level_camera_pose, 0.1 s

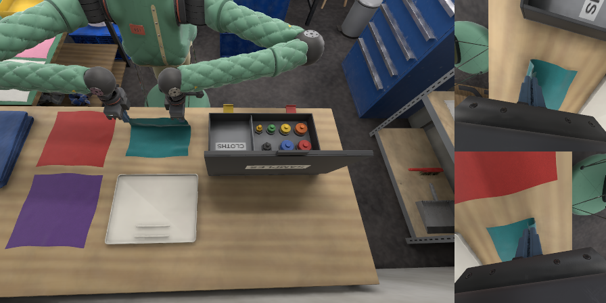R -377 745 484, 0 100 0, -2 0 100, 2. L -154 744 489, 0 100 0, 2 0 -100, 2. Base. Camera 825, 4 91 42, 100 -4 0
R406686371500600500498500600002 L462686372500600500502500400002 B500500500

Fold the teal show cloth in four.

R406687370500600500498500600000 L462686372500600500502500400000
